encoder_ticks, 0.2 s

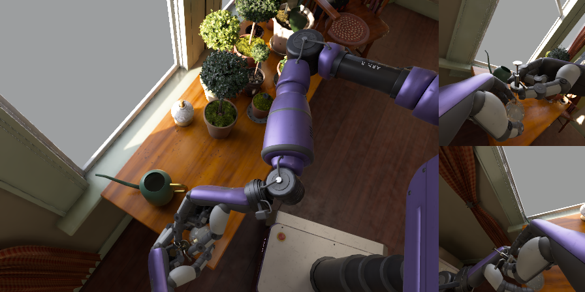R joints 78 26 -93 124 15 -73 152, 679 118 172, 22 79 -57, 93 -35 -12, 14, tips 26 51 217, 28 105 219, 12 79 110, -18 75 98, -39 74 89. L joints 41 44 -54 97 119 -42 3, 652 81 65, -46 -80 -39, -87 50 0, 63, tips 27 -36 218, 42 -126 219, 10 -125 219, -18 -75 98, -39 -73 89. Torso joints 395. Camera 599 203 1062, 8 -42 -90, -95 -30 5
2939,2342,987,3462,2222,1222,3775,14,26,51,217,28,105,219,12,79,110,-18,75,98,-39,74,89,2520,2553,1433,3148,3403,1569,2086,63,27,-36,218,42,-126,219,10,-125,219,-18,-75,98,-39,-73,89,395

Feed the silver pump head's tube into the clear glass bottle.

2887,2360,1000,3470,2179,1229,3761,0,30,81,208,32,79,209,12,79,110,-17,75,98,-38,73,89,2520,2552,1434,3148,3404,1569,2085,48,29,-66,212,40,-110,216,11,-110,215,-18,-76,97,-38,-73,89,395
